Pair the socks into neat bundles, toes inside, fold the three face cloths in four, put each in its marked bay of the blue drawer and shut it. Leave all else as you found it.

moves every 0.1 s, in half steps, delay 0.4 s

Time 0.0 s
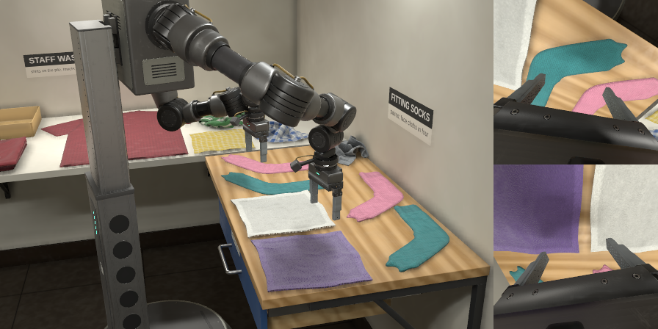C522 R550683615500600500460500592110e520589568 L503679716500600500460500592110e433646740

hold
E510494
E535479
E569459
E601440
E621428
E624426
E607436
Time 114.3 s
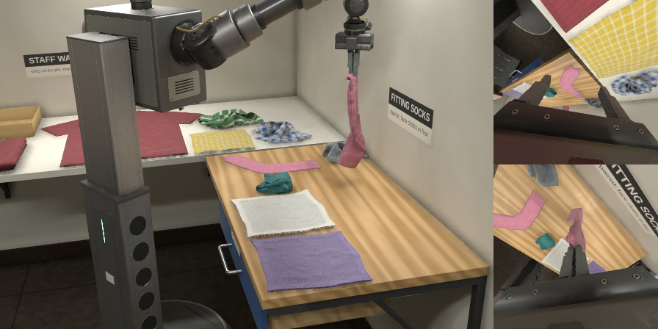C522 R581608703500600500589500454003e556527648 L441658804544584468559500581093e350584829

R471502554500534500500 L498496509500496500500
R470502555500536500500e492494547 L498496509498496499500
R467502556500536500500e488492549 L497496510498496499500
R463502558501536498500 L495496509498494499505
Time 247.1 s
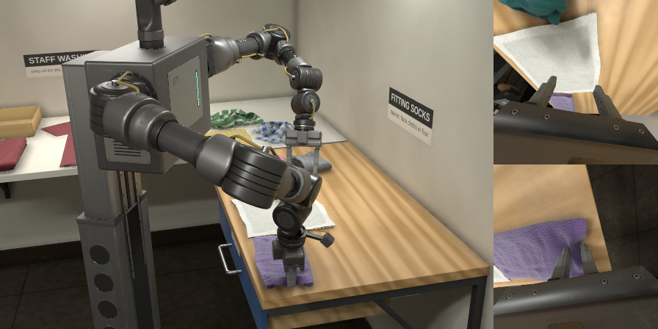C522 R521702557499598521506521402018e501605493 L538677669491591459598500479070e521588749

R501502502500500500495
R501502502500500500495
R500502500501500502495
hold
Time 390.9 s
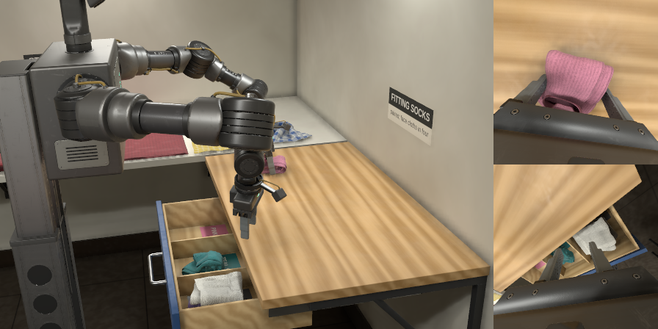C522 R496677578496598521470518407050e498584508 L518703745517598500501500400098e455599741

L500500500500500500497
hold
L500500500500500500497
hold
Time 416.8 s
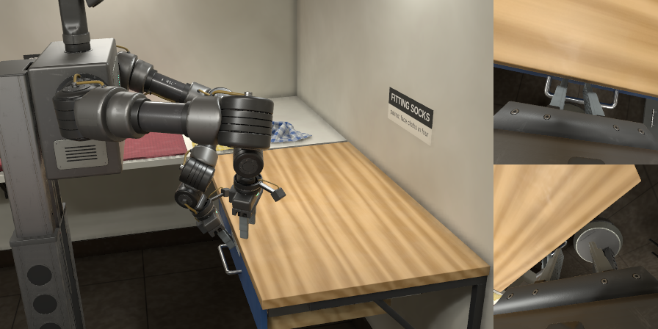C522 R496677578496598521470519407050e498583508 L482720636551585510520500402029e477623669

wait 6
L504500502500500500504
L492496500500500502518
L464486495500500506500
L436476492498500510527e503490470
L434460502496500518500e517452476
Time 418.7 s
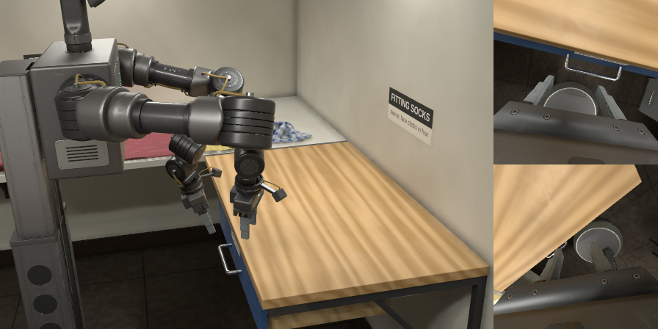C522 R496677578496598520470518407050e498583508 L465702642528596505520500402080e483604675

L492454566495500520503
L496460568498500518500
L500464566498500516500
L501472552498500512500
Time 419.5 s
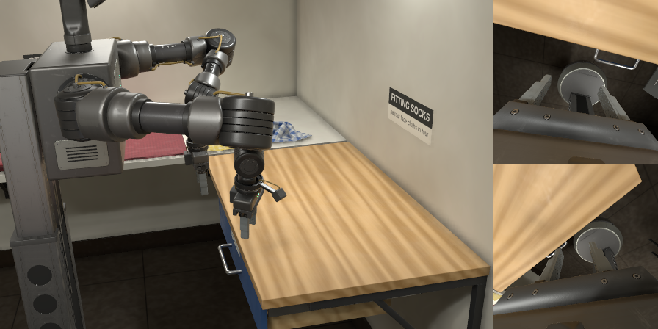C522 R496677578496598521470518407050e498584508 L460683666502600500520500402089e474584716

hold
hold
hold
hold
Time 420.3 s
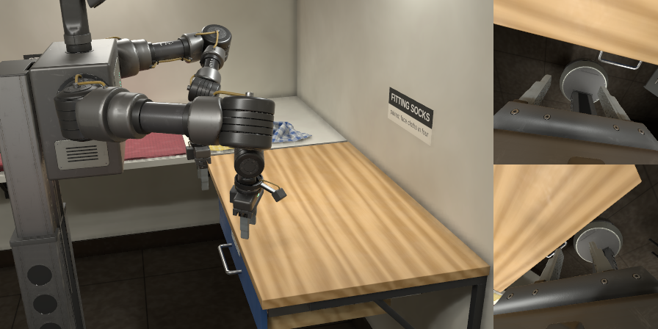C522 R496677578496598520470518407050e498584508 L461683668500600500520500402089e472583719

hold
hold
hold
hold
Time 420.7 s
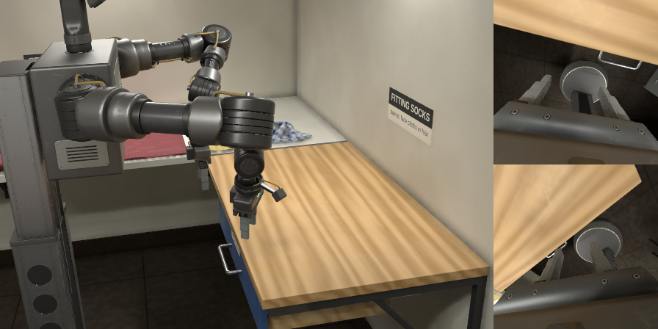C522 R496677578496598521470518407050e498584508 L461683668500600500520500402089e472583719

done
